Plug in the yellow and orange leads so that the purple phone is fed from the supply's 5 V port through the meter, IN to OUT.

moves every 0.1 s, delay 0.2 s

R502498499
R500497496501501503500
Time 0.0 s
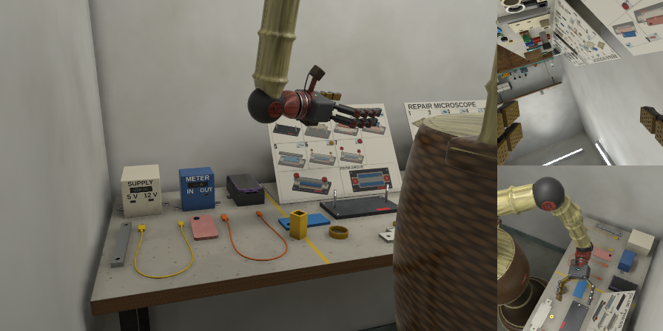C516 R571527480588507548456473586132e532422425

R497494490502502508500
R494491483503504513500
R491488475505506518500
R488488470505508522500
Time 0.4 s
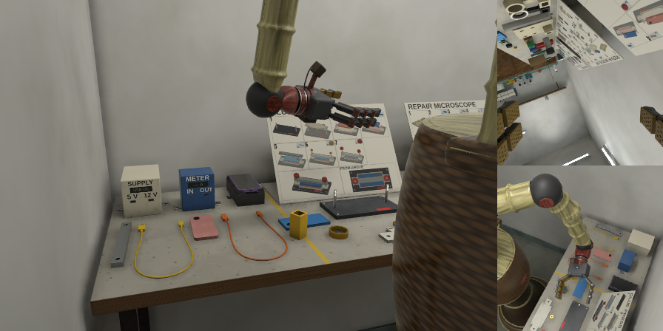C516 R570526477588512546459469586132e533419423

R484488467505509525500
R482488465506510526500
R480489464505510526500
R478490464504511526500
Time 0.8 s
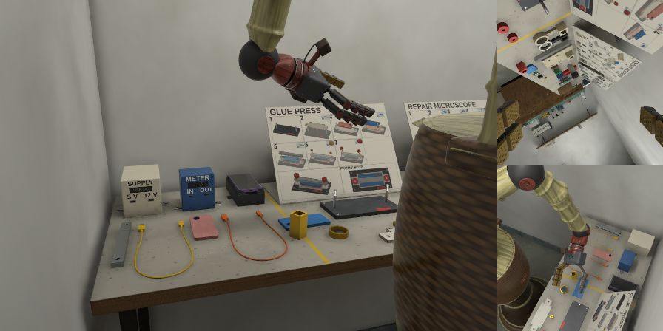C516 R564521464584537539482452586132e538402411

R476491464504511526500
R475490465504511526500
R474490465504510525500
R473488465503510525500
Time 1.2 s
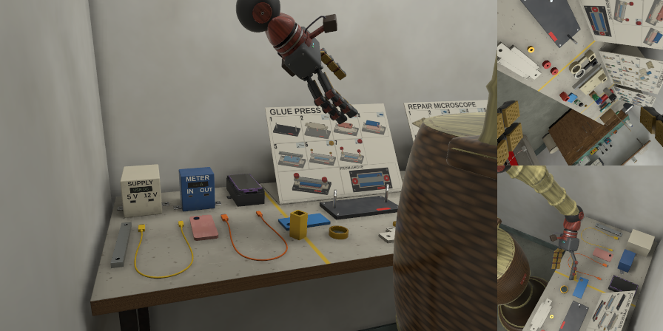C516 R554518449570564532514445582132e548386396

R473488465502511525500
R472486465501511525500
R471485466501511525500
R471483467500511525500
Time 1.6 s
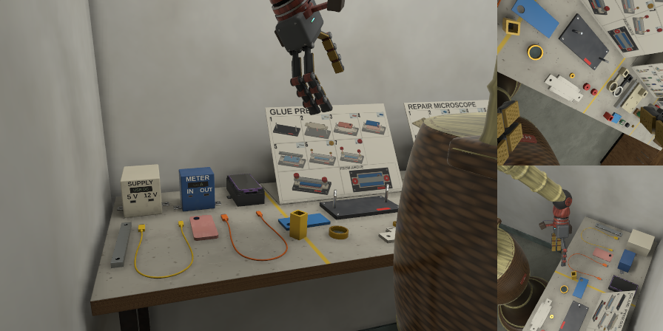C516 R542514434547584527544451575132e562374382

R471482467500511525500
R471480468499511525500
R472478468498511525500
R473475469498510525500
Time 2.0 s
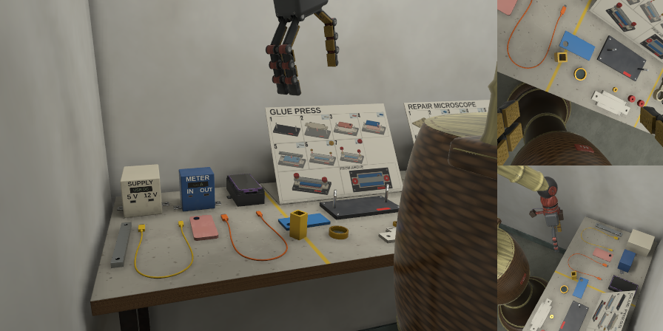C516 R529507420519595524570470565132e579367370

R474473470497511525500
R476472471496511524500
R478471472496510524500
R480471475496509522500
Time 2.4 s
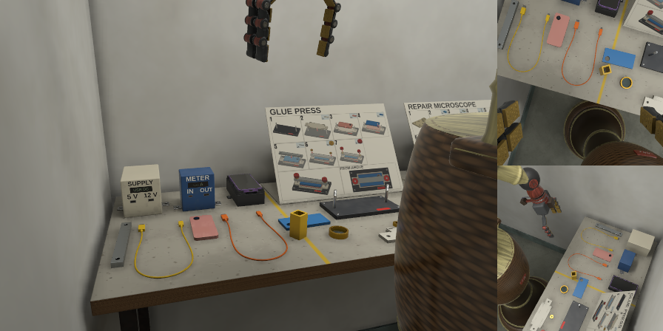C516 R518497407487597521585500553132e598364359

R484472479495508520500
R488476483495507516500
R492481486496505513500
R495487491497503509500
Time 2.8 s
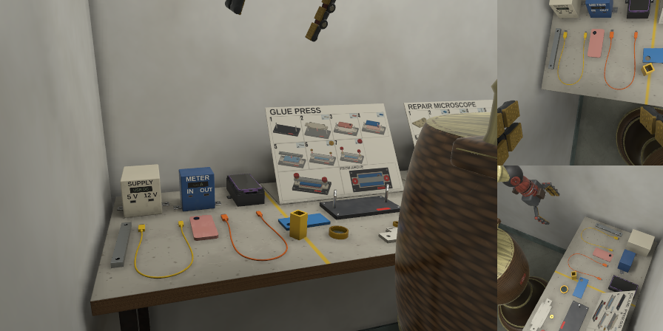C516 R510486397461590519587529541132e615365352

R499493496499501504500
hold
R501499499
hold
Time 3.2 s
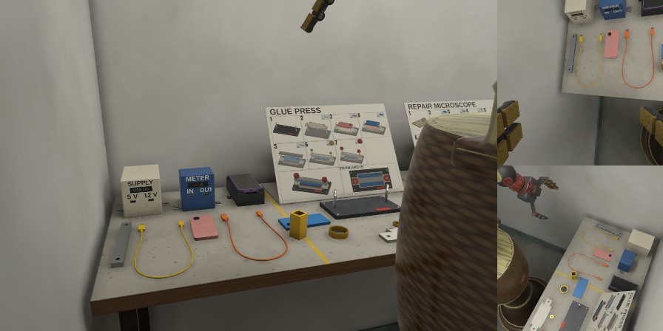C516 R508482394453587518585538536132e622366350

R502500499
R502503499e498503501
R502508499e499508501
R502512499e499514501
